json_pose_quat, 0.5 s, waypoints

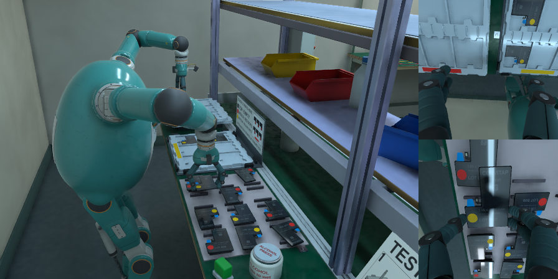R 297 -297 60, 2 0 -100, 100 3 2, 71, tips 0 -46 145, 12 42 147, -12 41 147. L 315 317 211, 0 1 -100, 0 -100 -1, 126, tips 0 75 145, 12 -74 147, -12 -74 147. Base. Camera 47 -1344 709, 22 89 -40, 97 -23 1
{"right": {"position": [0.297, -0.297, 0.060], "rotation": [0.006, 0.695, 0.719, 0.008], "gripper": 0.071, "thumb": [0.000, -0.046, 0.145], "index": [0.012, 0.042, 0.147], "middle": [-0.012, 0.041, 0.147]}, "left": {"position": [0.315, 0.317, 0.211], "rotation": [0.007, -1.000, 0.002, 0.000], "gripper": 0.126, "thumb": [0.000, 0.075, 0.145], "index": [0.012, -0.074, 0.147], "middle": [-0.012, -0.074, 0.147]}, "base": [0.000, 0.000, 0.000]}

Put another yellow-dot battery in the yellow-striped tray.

{"right": {"position": [0.381, -0.130, 0.060], "rotation": [0.005, 0.702, 0.712, 0.010], "gripper": 0.056, "thumb": [0.000, -0.036, 0.144], "index": [0.012, 0.034, 0.146], "middle": [-0.012, 0.034, 0.146]}, "left": {"position": [0.315, 0.318, 0.211], "rotation": [0.006, -1.000, 0.002, 0.000], "thumb": [0.000, 0.075, 0.146], "index": [0.012, -0.073, 0.147], "middle": [-0.012, -0.073, 0.147]}}
